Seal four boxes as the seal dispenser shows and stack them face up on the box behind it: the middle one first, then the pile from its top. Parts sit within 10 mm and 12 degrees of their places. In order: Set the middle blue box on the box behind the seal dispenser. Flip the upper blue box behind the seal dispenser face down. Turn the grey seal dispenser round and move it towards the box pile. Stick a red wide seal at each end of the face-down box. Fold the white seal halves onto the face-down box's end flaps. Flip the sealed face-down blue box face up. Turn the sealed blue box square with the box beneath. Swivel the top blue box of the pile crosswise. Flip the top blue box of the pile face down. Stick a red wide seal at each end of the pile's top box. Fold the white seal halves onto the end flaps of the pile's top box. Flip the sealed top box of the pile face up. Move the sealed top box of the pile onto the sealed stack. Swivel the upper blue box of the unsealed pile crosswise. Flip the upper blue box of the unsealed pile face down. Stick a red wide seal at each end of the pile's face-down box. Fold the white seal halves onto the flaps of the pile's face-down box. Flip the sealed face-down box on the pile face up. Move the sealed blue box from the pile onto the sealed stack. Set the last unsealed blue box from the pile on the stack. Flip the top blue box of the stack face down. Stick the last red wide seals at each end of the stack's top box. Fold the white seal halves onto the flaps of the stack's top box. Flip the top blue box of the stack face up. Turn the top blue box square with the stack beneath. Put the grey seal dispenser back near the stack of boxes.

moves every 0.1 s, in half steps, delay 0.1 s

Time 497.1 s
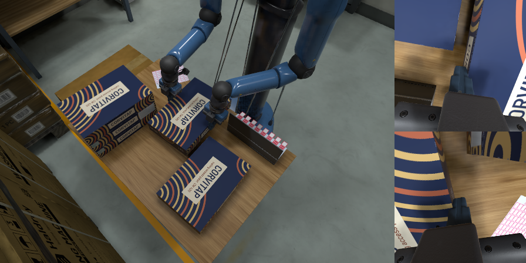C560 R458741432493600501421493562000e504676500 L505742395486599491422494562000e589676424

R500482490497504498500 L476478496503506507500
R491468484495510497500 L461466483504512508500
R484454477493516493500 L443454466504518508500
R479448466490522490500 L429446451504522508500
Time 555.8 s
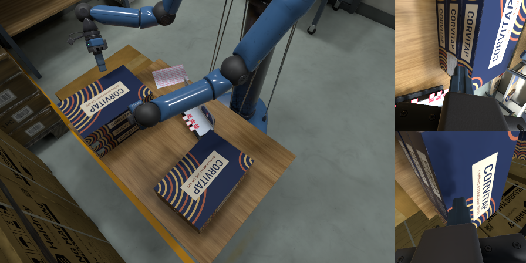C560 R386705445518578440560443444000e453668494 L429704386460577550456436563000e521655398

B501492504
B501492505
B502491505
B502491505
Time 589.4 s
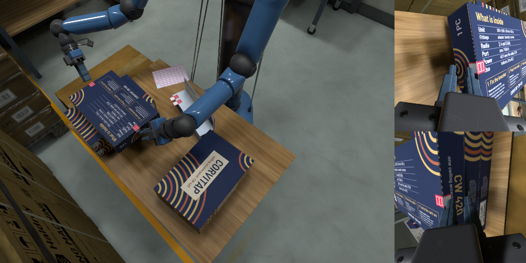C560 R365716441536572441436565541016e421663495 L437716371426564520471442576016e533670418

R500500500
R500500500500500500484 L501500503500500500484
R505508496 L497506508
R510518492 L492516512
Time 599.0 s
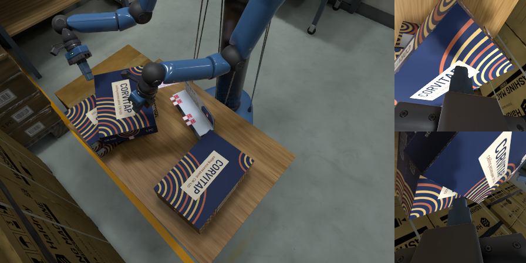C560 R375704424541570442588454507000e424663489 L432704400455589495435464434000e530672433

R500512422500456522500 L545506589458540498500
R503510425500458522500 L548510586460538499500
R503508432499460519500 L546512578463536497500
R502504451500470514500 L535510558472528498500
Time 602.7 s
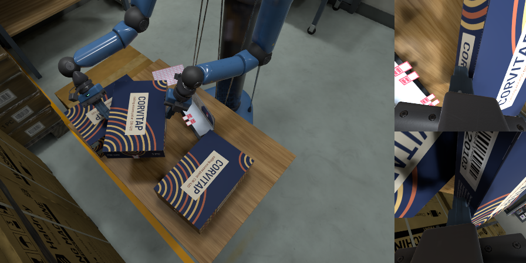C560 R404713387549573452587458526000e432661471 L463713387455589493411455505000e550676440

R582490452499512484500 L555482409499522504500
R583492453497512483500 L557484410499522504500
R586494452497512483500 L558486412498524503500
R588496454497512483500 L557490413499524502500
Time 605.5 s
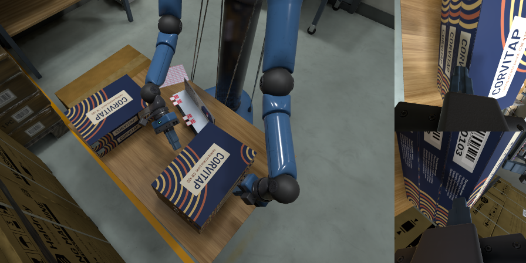C560 R472714355544547424572431499000e461671477 L524712314459588524434453559000e552649379

R439506528508502503500 L442472499497504501500
R416510537508506506500 L420464503497504498500
R406512542510506507500 L403468514497504498500
R402512547512506508500 L396474521496504499500
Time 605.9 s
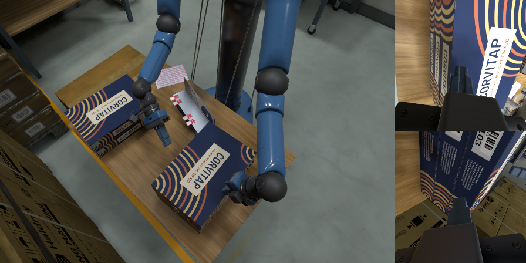C560 R455716363540554426574433492000e458672480 L507705314460589523436455563000e544649380

R404508548512508508500 L393484528
R408506549512508508500 L394492534497502501500
R410506550512508508500 L397498541496504499500
R412506551510508507500 L399502547494504501500
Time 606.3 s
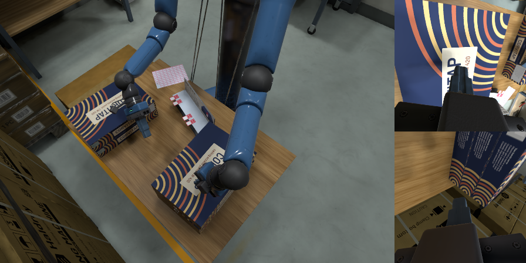C560 R436718372534561428577438484000e454672484 L486703321461590521437457565000e533651385

R414506555511508505500 L400506553
R414504558511508505500 L403508557497502501500
R416502559511508505500 L406512562497504501500
R416502561513508506500 L410516567
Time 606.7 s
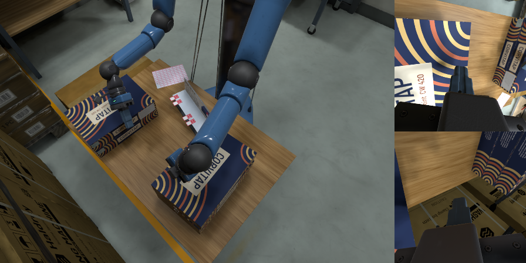C560 R417719385527568432578443474000e451672487 L464705333462590520439459568000e524653392

R416500566512510508500 L415520570498502503500
R418500570511510505500 L418522573496502502500
R419500575511510505500 L422526578499502502500
R419498578511510505500 L426528580498502503500
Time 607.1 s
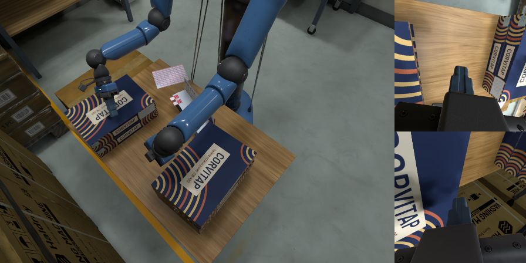C560 R399719400519574436578449464000e447672490 L445710348461590519440460570000e518656400

R423502583513510506500 L431528583498502503500
R424502586514510505500 L434528586498504503500
R426504590512512504500 L435526587
R430508590513512506500 L440526587498502503500
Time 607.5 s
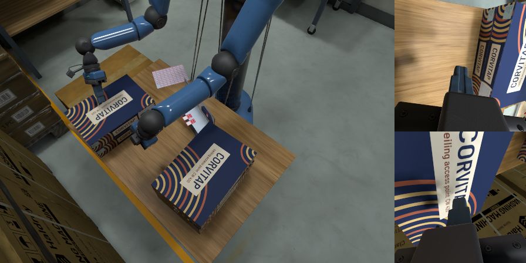C560 R381720419512581442576455453000e443672494 L430716367460590518443460571000e513658409

R437512588514512505500 L444524585
R443514582512510504500 L452522576499502504500
R460512562508508503500 L466514557
R474508538506504502500 L479508537
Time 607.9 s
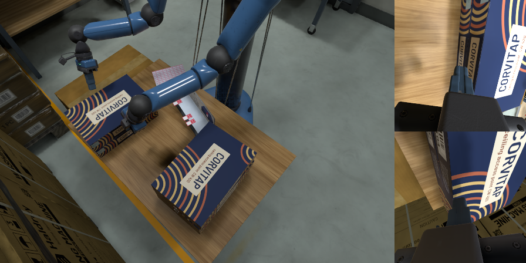C560 R367723439504586448573462443000e440671497 L417722386458589518445459573000e510659416

R489504516504502501500 L490502515
R498500503 L498500503
hold
hold
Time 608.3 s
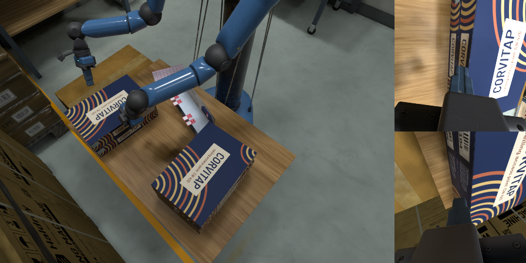C560 R366723441504587450572463442000e439671497 L416722388458589518445459573000e509659417

R505510496499500502500 L497514501
R509524494 L492530504
R512540489501502503500 L489546509
R515550486 L485552514
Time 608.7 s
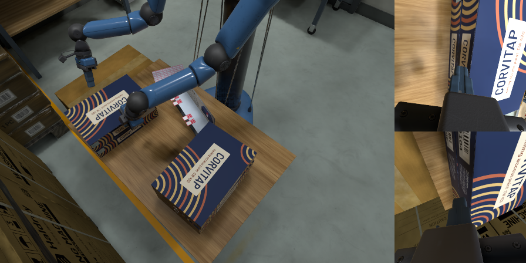C560 R367727440503586450573464442000e441672497 L415727389458589518445459573000e507658417

R519544484500500500500 L483542517
R517526483 L483526517
R513512485 L487510515
R511500491 L491500513
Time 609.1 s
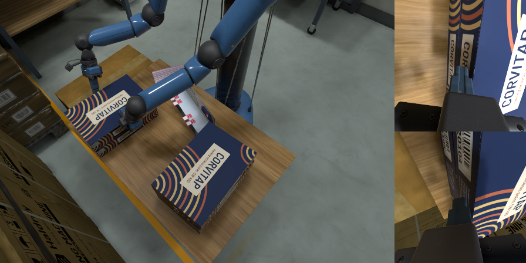C560 R370735436502587450573464441000e442672496 L411735392458589518445459573000e502654416

R510492490500498500500 L494492513500498500500
R508486488500494500500 L498486513502496501500
R504484481500484500500 L511484520502486501500
R505486472502474501500 L523486526502474504500
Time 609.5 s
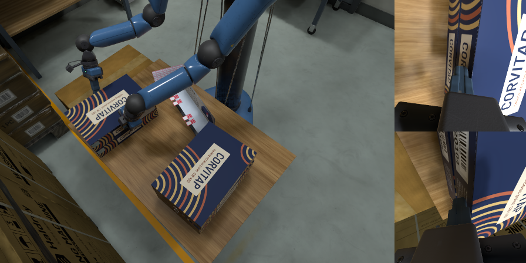C560 R370734435502588452575466442000e441672495 L412734393458590516441461571000e506658419

R507492466501468503500 L532490534502468504500
R509496462501464503500 L536492537502464504500
R512496462501462503500 L533494540503462507500
R514496461501462503500 L530492540503462507500
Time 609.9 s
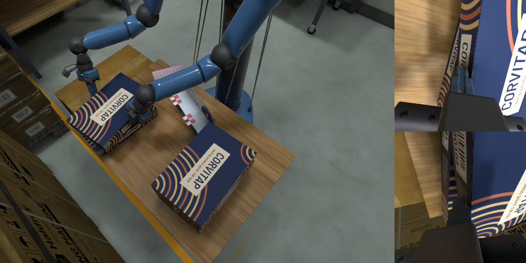C560 R370733429510589456587471461000e434668490 L421734399456590504425461554000e521668429

R520496460501462503500 L530490540503464507500
R523496460501462503500 L528490541503464507500
R527496460501462503500 L526490540502462508500
R530494460501462503500 L523488540502462508500
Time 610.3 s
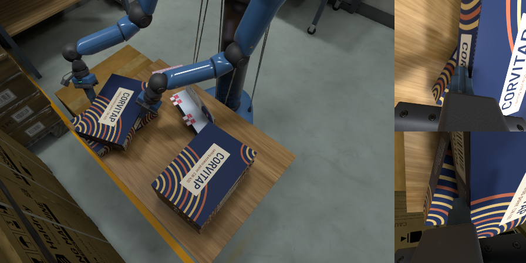C560 R372733421517591461596476486000e429664483 L430734407455589492414459530000e533673437

R534496461501462503500 L520488541500464510500
R537496460499460502500 L517488539500464510500
R539498464500462500500 L514490536500464510500
R537500467500466500500 L510492531499466509500
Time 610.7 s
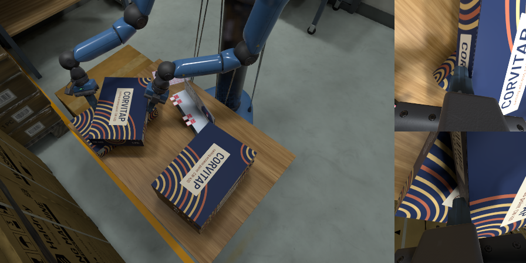C560 R378732411523592468597481516000e427661477 L437734416457588478410456502000e541675442

R532508478501476498500 L504500522499478509500
R521512490501488498500 L496504512500490507500
R512510496 L495502504
R507508500501496496500 L498502503
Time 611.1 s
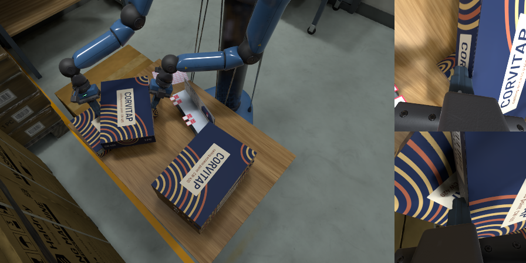C560 R380734407525592470595483526000e426659473 L439735419458587473411454492000e543675443

R497502501 L508502503
R487500498 L518498505
R480494498 L521494505
R481488496 L518490502
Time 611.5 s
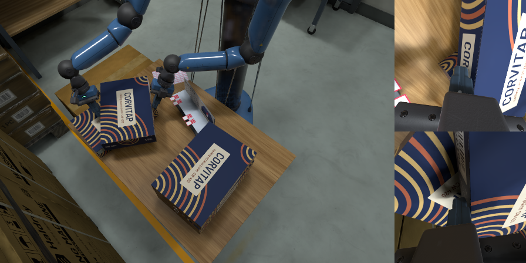C560 R379735407527592471594481527000e422655471 L441735420457586473412453492000e546676443

R491492499 L512492501
R497496501 L504496501
hold
hold
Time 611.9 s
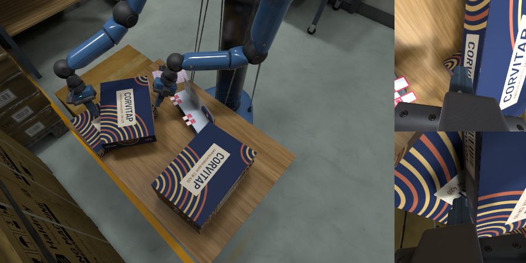C560 R377733407527592471594481527000e420654470 L443734421456586473412453492000e548676443

R493492507498508496500 L503488492504492501500
R484482520497518491500 L504474483511482502500
R476472539495528487500 L506458470520472506500
R471464553492538483500 L503448456529462508500
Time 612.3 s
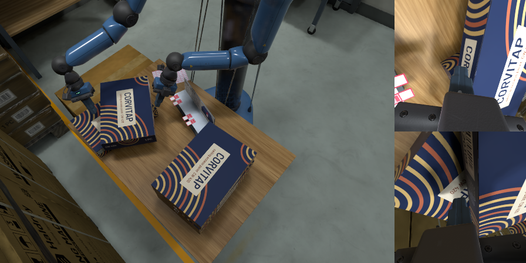C560 R373730411529589465596475516000e420656475 L444729417458587475415452477000e548676443

R480462564493546478500 L491454446533456508500
R494464569491548477500 L477466438535456509500
R508470573491546474500 L468478434538456509500
R521474575491546474500 L460486431538454509500
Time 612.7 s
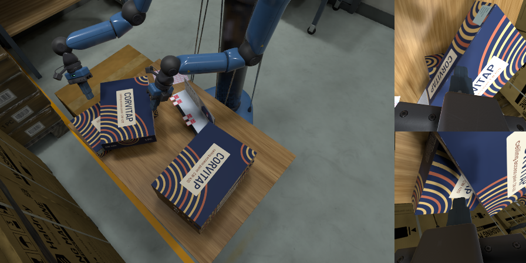C560 R371722426528582450590459485000e427665489 L440721404458590485433459439000e539675438

R533482576492546473500 L457492429536454508500
R542488577490544472500 L457496429538456509500
R548494575492544470500 L458498427538456509500
R555500572492544470500 L459498428538456509500
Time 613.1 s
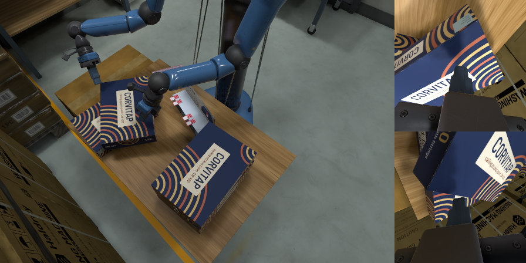C560 R379719443524572435570441460000e443673501 L430720388456590497461478410000e526670428

R561508566492544470500 L466500430538458509500
R563512560492544470500 L470504431538458509500
R560516554493544471500 L477506435538458509500
R556518549494540474500 L479508442534460507500
